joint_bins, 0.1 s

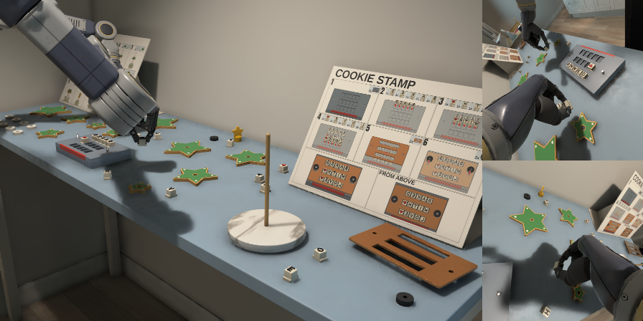R joints 38 41 -99 105 7 -97 97, 428 -96 88, -1 9 -100, 85 -52 -5, 3, tips 15 33 124, 16 59 125, 7 45 63, -10 43 56, -22 41 51. L joints 38 69 -94 53 113 -77 -99, 516 186 88, 0 0 -100, 29 96 0, 4, tips 17 -33 124, 17 -58 125, 6 -45 62, -10 -43 55, -22 -41 50. Torso joints 699. Base. Camera -246 -1144 473, 65 67 -34, 72 -70 0

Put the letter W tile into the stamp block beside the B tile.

115 129 130 126 130 134 123 0 128 128 128 128 128 128 128 128 128 128 128 128 128 128 128 128 128 128 128 128 128 128 0 128 128 128 128 128 128 128 128 128 128 128 128 128 128 128 127 128 128 128
